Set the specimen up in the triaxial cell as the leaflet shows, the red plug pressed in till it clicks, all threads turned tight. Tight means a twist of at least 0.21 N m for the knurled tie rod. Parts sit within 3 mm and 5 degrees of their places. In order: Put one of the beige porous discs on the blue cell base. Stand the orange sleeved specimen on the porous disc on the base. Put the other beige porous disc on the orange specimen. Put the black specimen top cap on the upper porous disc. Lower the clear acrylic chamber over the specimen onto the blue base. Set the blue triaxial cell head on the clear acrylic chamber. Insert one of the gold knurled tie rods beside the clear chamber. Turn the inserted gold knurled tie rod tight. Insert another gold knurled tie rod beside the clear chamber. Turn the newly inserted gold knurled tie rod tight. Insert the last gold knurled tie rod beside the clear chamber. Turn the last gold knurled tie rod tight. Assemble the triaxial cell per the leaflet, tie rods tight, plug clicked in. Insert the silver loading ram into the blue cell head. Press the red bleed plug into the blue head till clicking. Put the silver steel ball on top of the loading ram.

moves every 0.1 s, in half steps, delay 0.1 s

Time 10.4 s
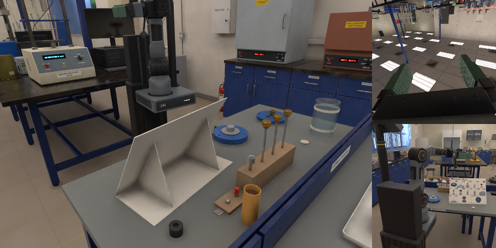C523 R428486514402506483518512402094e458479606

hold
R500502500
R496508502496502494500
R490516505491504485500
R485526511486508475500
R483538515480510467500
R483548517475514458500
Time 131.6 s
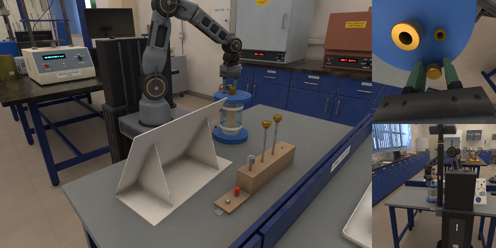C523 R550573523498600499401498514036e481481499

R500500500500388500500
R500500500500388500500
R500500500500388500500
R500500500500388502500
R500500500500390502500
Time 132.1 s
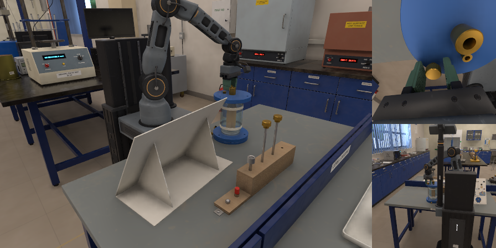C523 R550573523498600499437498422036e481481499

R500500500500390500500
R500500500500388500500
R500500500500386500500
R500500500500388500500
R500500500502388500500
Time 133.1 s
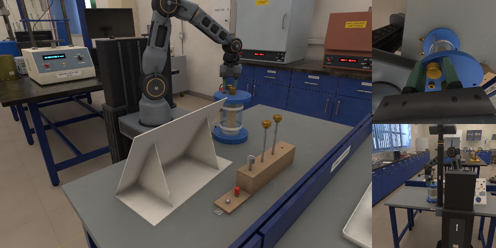C523 R550573523498600499598502481036e481481499

R500500500500390500500
R500500500500388500500
R500498500500386500500
R500498500500388500500
R500500500502388500487
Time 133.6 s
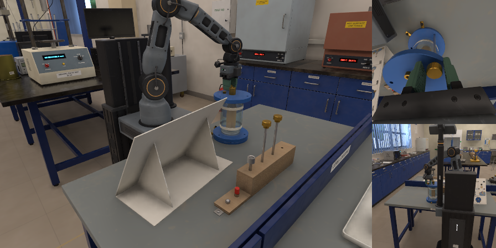C523 R550573523497600499567503574036e481481499

R500500500502388500500
R500500498500396500500
R498500500500432500500
R498500498
hold
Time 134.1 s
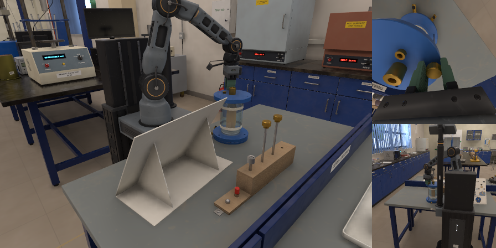C523 R550573523497600499494501600027e481481499

R498500498500508500494
R498500498500546500500
R498500498500588500500
R498500498500610500500
R498500498500614500500
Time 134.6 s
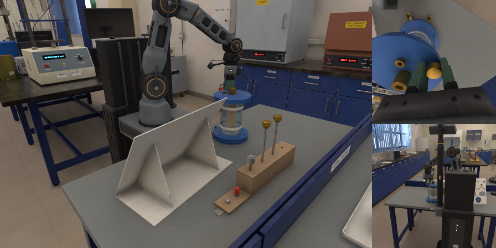C523 R550573523498600499533502594027e481481499

R498500498500614500500
R498500498500614500500
R498500498500616500500
R498500498498612500500
R498500498498614500500
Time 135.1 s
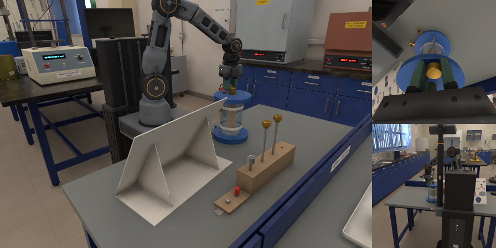C523 R550573523498600499598502520027e481481499

R500500498500614500500
R500500498500614500500
R500500498500614500500
R500500498500612500500
R500500498500612500500
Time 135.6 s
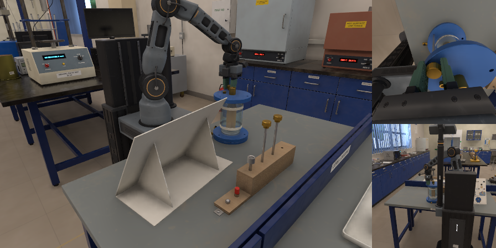C523 R550573523498600499568500426027e481481499

R500500498500614500500
R500500498500614500500
R500500498500614500500
R500500498500612500500
R500500496500614500500
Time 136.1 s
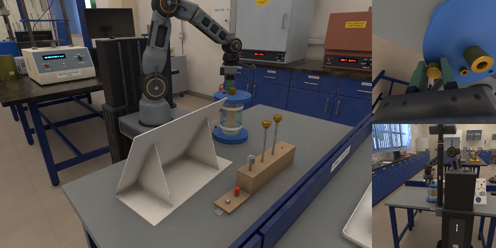C523 R550573523498600499471498404027e481481499

R500500496500614500500
R500500496500614500500
R500500496500612500500
R500500496500612500500
R500500496500612500500
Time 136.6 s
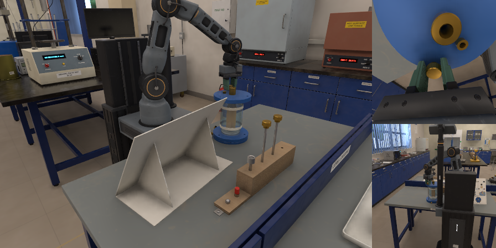C523 R550573523498600499403498475027e481481499

R500500496500612500500
R498500496500612500510
R498500496500614500509
R498500496500608500500
R498500496500568502500
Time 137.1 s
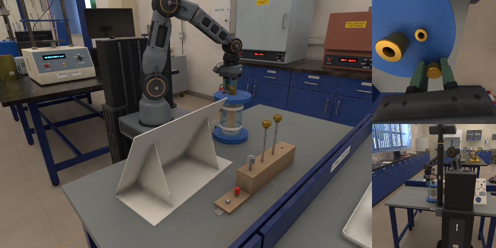C523 R550573523498600499428499569031e481481499

R500500500500526500500
hold
hold
hold
hold
R500500500500454500500
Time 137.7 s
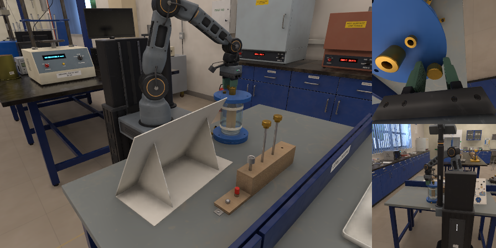C523 R550574523498600499444500583036e481481499

R500500500500408500500
R500500500500390500500
R500500500500390500500
R500500498500390500500
R500500498500388500500
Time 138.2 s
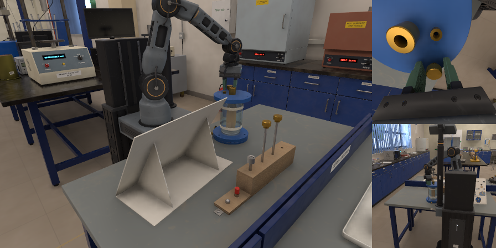C523 R550574523498600499403498524036e481481499

R500498500500390500500
R500498500500390500500
R500500500500388500500
R500500500500390500500
R500500500500390500500
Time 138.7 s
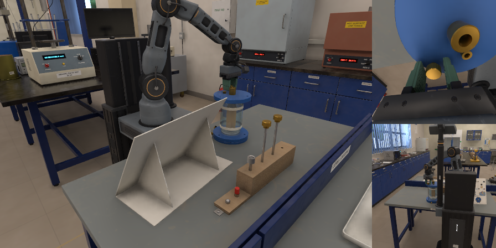C523 R550573523498600499423498436036e481481499

R500500500500388500500
R500500500500386502500
R500500500500388502500
R500500500500390500500
R500500500500390500500
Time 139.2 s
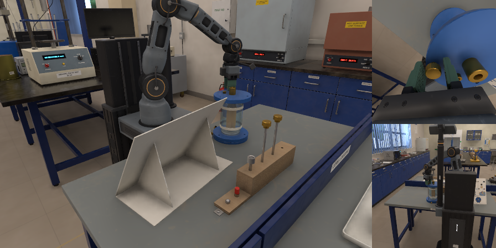C523 R550573523498600499525499403036e481481499

R500500500500388500500
R500500500500388500500
R500500500502386500500
R498500500502386500500
R500500498500388500500
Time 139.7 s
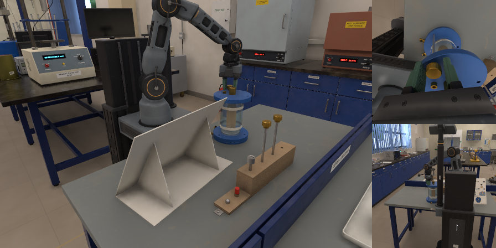C523 R550574523498600499592502461036e481481499

R500500498500390500500
R500500500500390500500
R500500500500388500500
R500498500500388500500
R500498500502388500487
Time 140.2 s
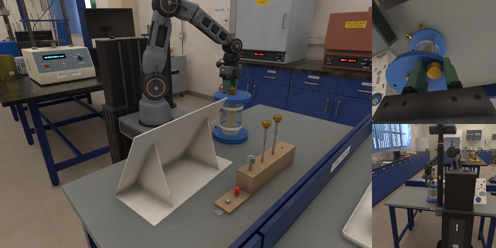C523 R550574523497600499581503559036e482481499

R500500500502388500500
R500500500500396500500
R500500500500434500500
R500500500500476500500
hold
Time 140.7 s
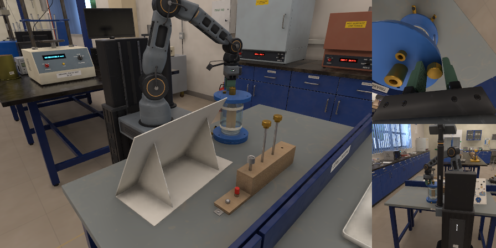C523 R550573523497600499497501600034e482481499

R498500498500508500500
R498500498500546500500
R498500498500588500494
R498500498500610500500
R498500498500614500500
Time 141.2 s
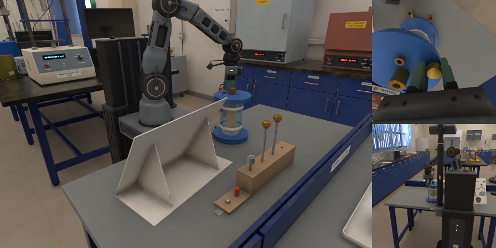C523 R550573523497600499524501597027e482481499

R498500498500614500500
R498500498498614500500
R498500498498616500500
R500500498500614500500
R500500498500612500500
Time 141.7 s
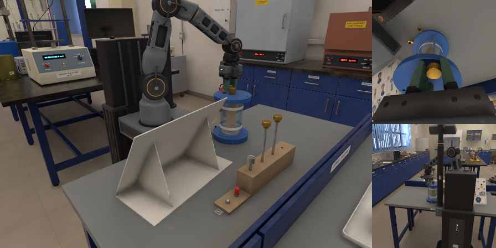C523 R550573523498600499595502530027e481481499

R500500498500614500500
R500500498500614500500
R500500498500616500500
R500500498500612500500
R500500498500614500500
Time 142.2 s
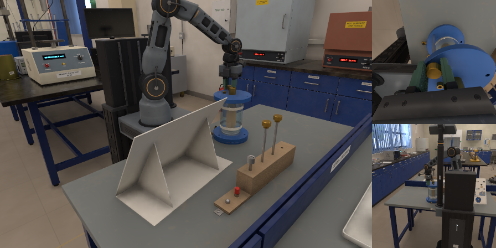C523 R550574523498600499581501442027e481481499

R500500498500614500500
R500500498500614502500
R500500498500614502500
R500500498500614500500
R500500498500612500500
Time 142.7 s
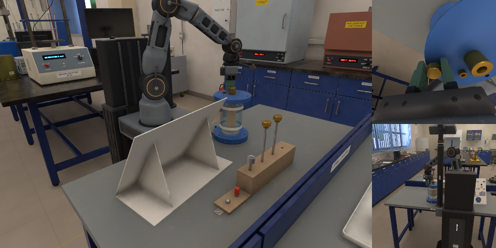C523 R550574523498600499482499402027e481481499

R500500496500612500500
R500500496500614500500
R500500496498614500500
R500500496498614500500
R500500496500612500500
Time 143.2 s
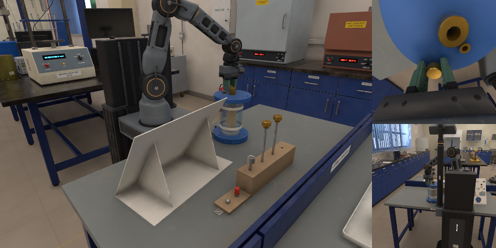C523 R550574523498600499406498465027e481481499

R500500496500614500500
R498500496500616500510
R498500496500616500509
R498500496500604502500
R498500496500568502500
